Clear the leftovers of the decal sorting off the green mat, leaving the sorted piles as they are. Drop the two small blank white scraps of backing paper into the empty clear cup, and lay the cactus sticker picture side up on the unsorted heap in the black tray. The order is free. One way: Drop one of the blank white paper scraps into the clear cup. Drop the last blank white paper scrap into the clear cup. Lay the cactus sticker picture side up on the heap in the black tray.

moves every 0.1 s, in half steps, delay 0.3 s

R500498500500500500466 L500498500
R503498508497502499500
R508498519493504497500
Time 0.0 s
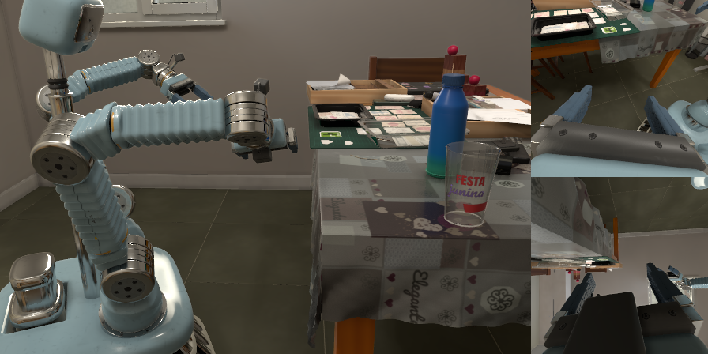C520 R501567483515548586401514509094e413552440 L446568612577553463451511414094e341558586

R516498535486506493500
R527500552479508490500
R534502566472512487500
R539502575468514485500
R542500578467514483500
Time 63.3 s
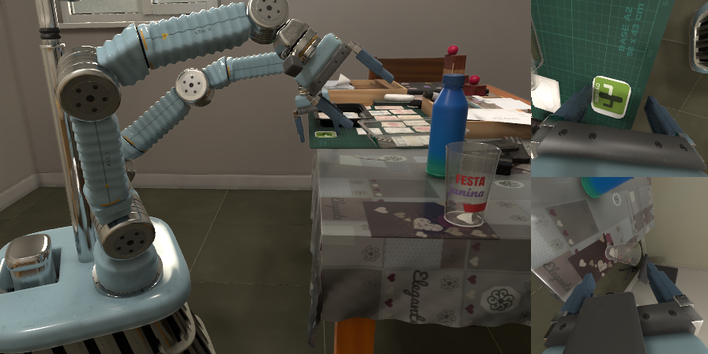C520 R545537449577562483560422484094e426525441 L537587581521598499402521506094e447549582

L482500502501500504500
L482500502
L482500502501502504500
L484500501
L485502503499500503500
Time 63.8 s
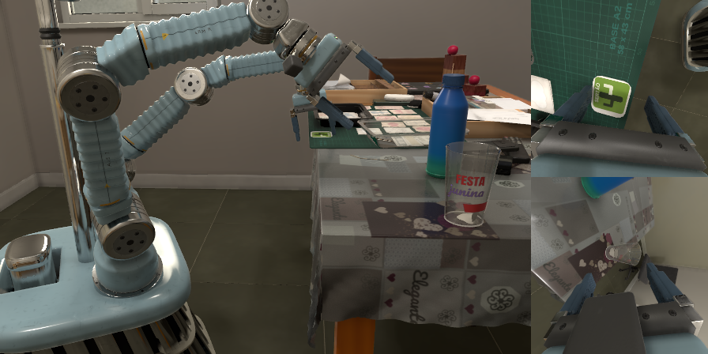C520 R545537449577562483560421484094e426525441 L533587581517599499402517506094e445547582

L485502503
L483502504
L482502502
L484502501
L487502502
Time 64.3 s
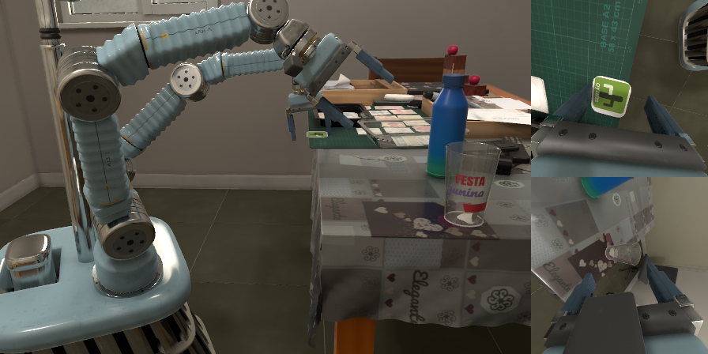C520 R545537449577562483560422484094e426525441 L530586581516599499402516507094e442545583

L487502502
L489502502
L491502501
hold
hold
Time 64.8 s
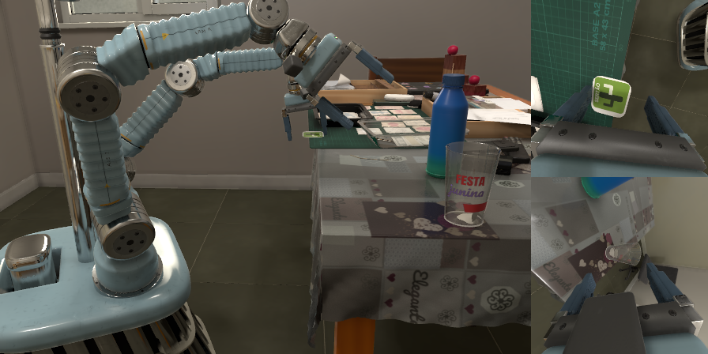C520 R545537449577562483560422484094e426525441 L528586581516599499402516506094e439542585

hold
L498494501500500500500
L498486501501500497500
L498484501500500493500
L498488501498500487500
L498494501498500479500
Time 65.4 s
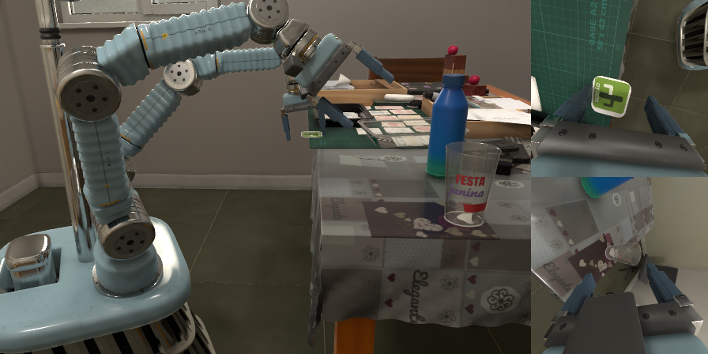C520 R545538449577562483560422484094e426525441 L527586581517599499402517506094e438541585

L498494501499500472500
L497494499497500466500
L497494502496500462500
L497496502496500462500
L497496502496500462500
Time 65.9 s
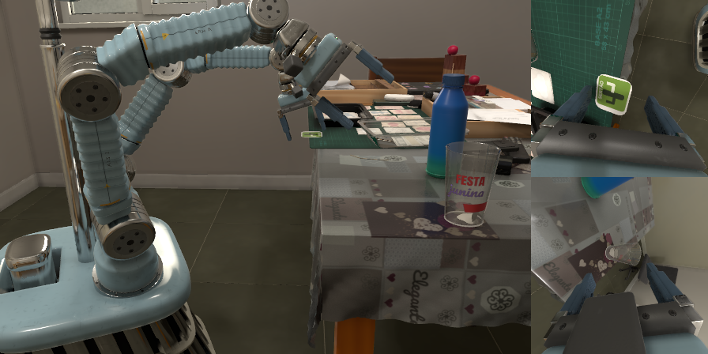C520 R545537449577562483560422484094e426525441 L527585581536593498407536506094e426533588

L498496501496500462500
L498494501496500462500
L499494498496500462500
L499494498496500462487
L500494500498500461500
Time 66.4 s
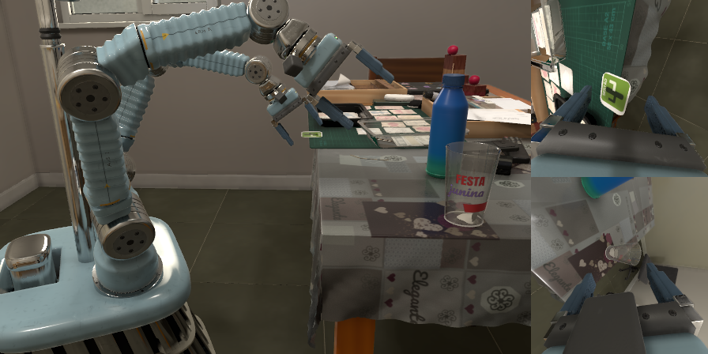C520 R545537449577562483560422484094e426525441 L527584581562579496422562505094e413528592

L501494502496500462471
L501496497496502464500
L499498496496502469500
L499496496496502469483e504488433
L499490503496500464500
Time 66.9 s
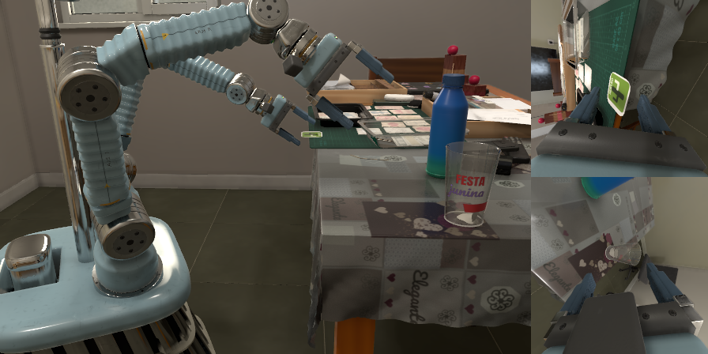C520 R545537449577562483560422484094e426525441 L527584582584554495446584503064e403524591

L502490506497498463483
L502492506499498465500
L501494504499498469495
L499496503499498477500
L498496501500500486500
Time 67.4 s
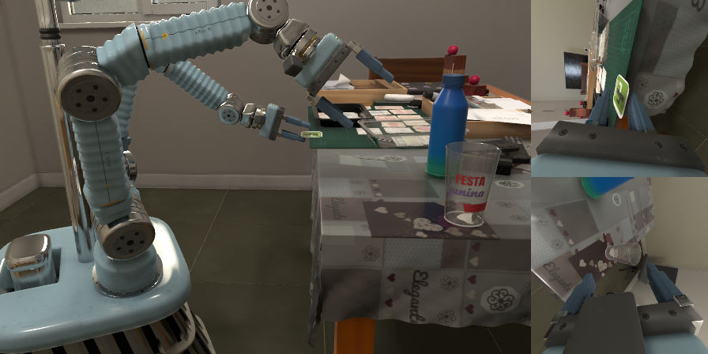C520 R545537449577562483560422484094e426525441 L528583581596528493472596502033e405522577

hold
L498496501
hold
hold
L498496501500500500472
